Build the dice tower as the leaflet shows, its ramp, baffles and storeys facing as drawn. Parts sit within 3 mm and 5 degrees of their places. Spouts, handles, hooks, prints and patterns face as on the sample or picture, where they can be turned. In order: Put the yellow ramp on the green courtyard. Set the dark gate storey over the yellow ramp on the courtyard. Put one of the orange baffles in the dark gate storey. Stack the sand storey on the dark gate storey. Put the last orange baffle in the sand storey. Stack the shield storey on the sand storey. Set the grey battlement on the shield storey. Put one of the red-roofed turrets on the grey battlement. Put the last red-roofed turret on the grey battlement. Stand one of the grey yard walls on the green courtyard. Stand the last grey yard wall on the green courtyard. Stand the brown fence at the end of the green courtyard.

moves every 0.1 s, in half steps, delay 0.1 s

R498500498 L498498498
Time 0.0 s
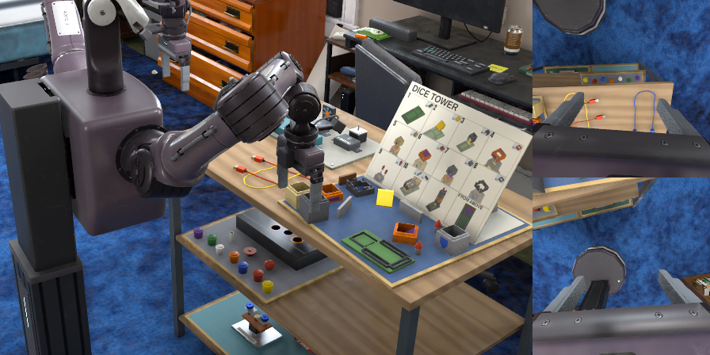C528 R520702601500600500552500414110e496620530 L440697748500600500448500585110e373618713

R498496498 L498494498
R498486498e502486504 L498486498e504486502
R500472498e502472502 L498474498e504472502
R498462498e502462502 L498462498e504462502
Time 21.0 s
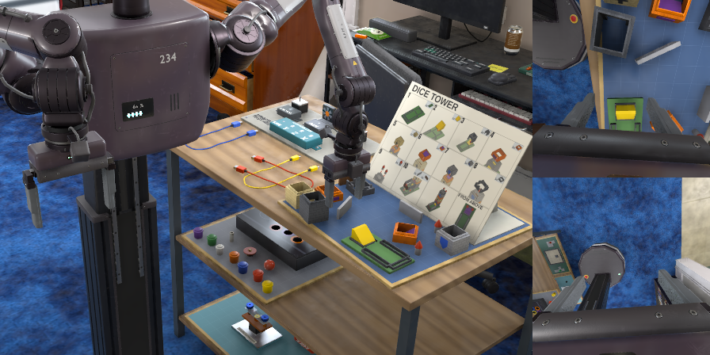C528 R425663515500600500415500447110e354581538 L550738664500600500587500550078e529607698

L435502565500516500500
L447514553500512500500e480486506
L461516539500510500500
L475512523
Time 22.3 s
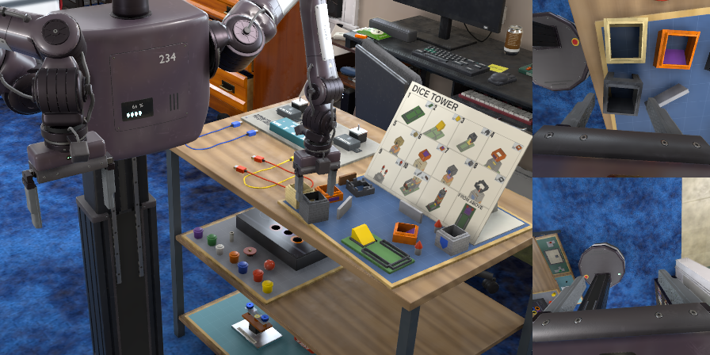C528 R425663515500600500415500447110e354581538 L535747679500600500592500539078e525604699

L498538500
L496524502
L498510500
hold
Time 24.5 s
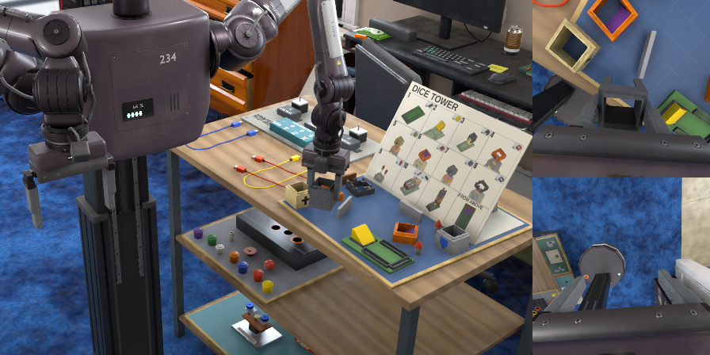C528 R425663515500600500415500447110e354581538 L541741673501600503589500455057e528601695

L525484475502570498500e504496496
L527488475500570498500
L527492473500570498500
L529494473500570498500
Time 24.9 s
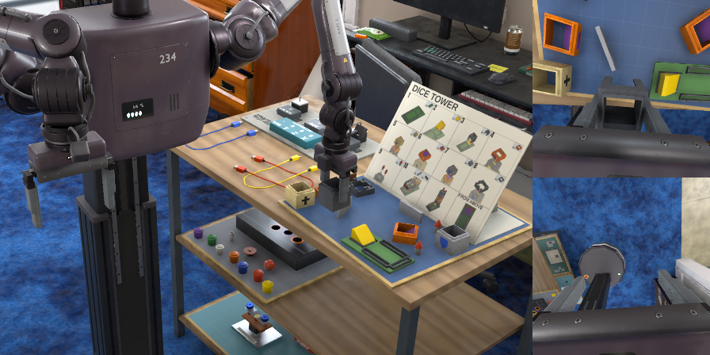C528 R425663515500600500415500447110e354581538 L547738668503600503559500419057e530600693

L527498473500570496500
L527502471500570496500
L527504471500570496500
L527506473500570498500
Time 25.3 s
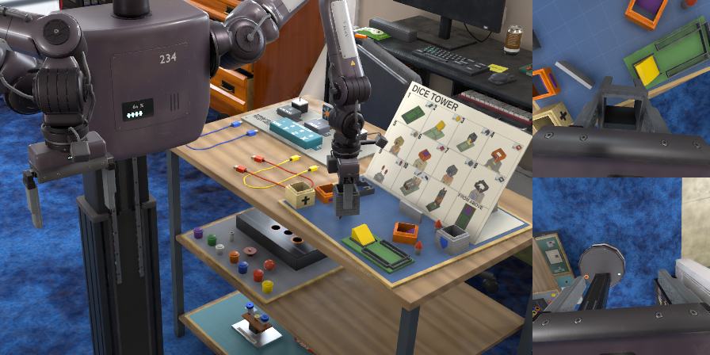C528 R425663515500600500415500447110e354581538 L553738661506600500508500400057e534600691

L525506473500570498500
L525506473498568498500e514518494
L525508473498566498500e514520496
L523508474498564496500
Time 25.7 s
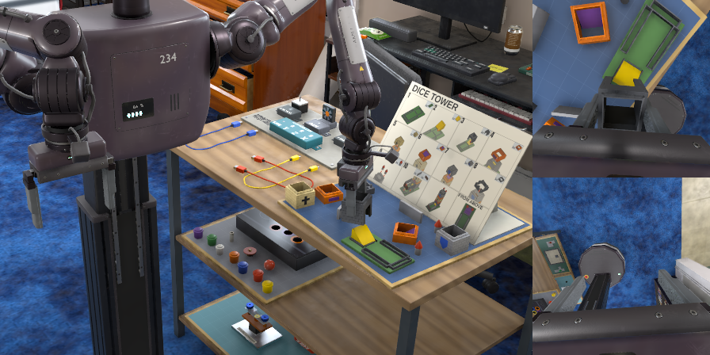C528 R425663515500600500415500447110e354581538 L560740654507600496450500413057e537604688

L516508480498554498500
L510508484498540498500
L506506492500524498500
L500502496500510500500
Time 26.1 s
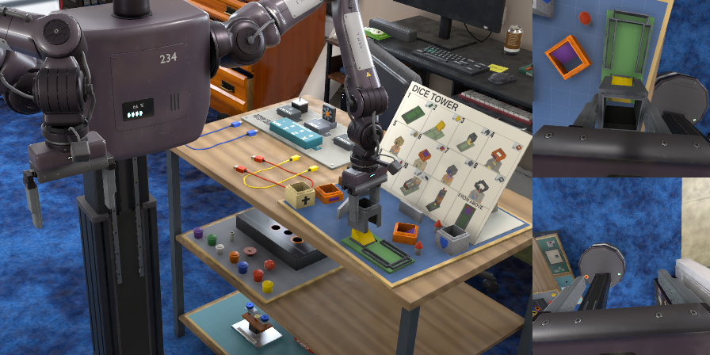C528 R425663515500600500415500447110e354581538 L564742650506600493422500437057e540607687

L498498500500502500500
hold
hold
L496506502
L498516504498502498500
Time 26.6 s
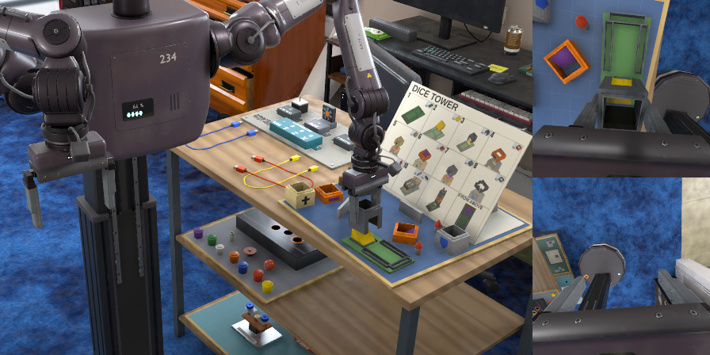C528 R425663515500600500415500447110e354581538 L564742650506600492421500439057e541607687

L498522504
L496522502
L496522502
L498520502
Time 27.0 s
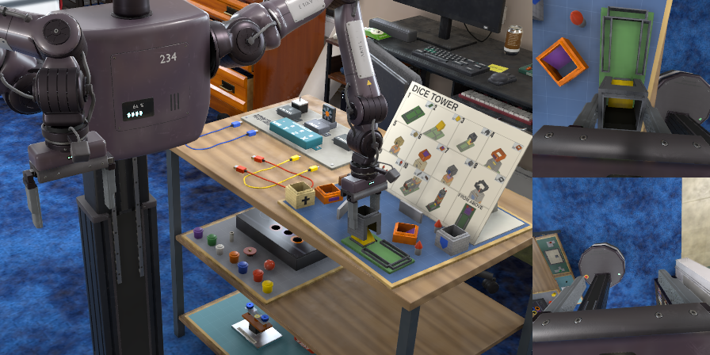C528 R425663515500600500415500447110e354581538 L564748650506599492420500440057e543610686

L496514500
L498506500
L502502496
L504502494
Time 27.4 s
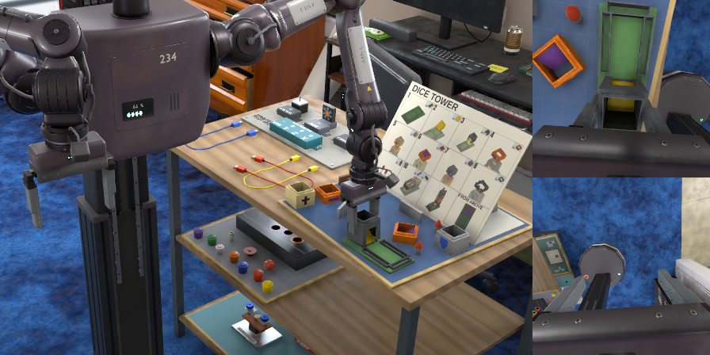C528 R425663515500600500415500447110e354581538 L564751650506599492420500440057e544613685

L504502492500500500500
L504502494500500500500
L504504494504502502500
L504504494506502504500
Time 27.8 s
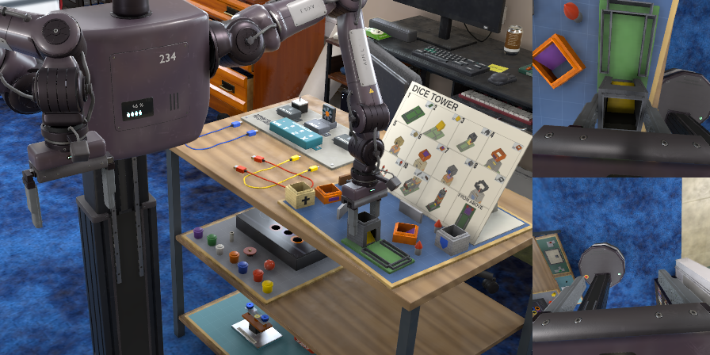C528 R425663515500600500415500447110e354581538 L564752650504600494421500439057e545615685

L502502494506500504500
L502502496504500502500
L500502496
hold
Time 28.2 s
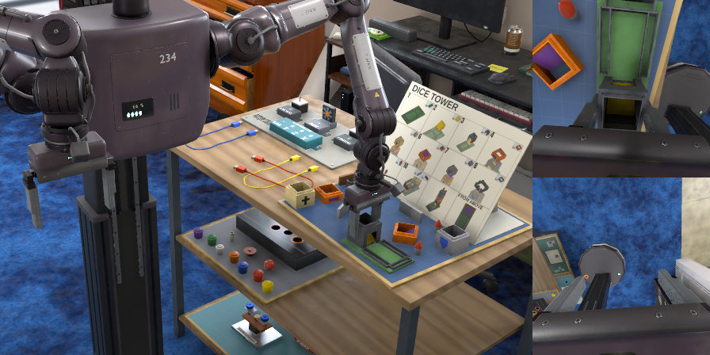C528 R425663515500600500415500447110e354581538 L565752650500600500421500439057e546618684

hold
hold
L500502498500502500521
hold
hold
